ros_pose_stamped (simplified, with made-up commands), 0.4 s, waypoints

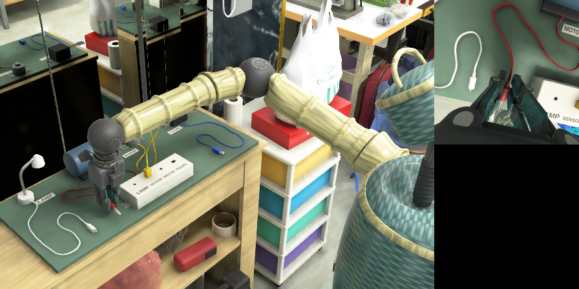R 823 57 64, 14 -6 -99, -36 -93 1, 14. Base. Camera 95 990 1059, 32 -75 -58, -92 -40 1
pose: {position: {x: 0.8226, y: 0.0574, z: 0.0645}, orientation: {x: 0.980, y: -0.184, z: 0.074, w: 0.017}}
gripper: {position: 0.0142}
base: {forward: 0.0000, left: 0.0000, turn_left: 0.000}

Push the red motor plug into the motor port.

pose: {position: {x: 0.7953, y: 0.0464, z: 0.1167}, orientation: {x: 0.957, y: -0.178, z: 0.226, w: 0.043}}
gripper: {position: 0.0002}
base: {forward: -0.0006, left: 0.0000, turn_left: 0.000}
